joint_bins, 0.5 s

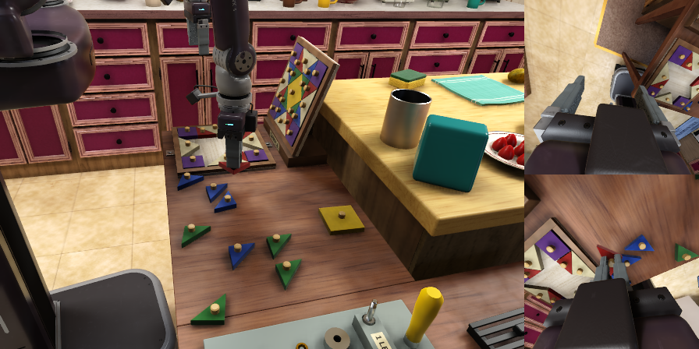R joints -3 37 42 94 -5 6 41, 387 -172 74, 0 -1 -100, -53 -85 1, 12. L joints 14 27 32 90 0 30 -14, 450 283 196, 1 0 -100, 0 -100 0, 94. Torso joints 799. Base. Camera 132 -820 502, 37 74 -55, 91 -42 5

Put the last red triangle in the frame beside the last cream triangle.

65 131 126 130 143 126 41 1 128 128 128 128 128 128 128 255 128 128 128 128
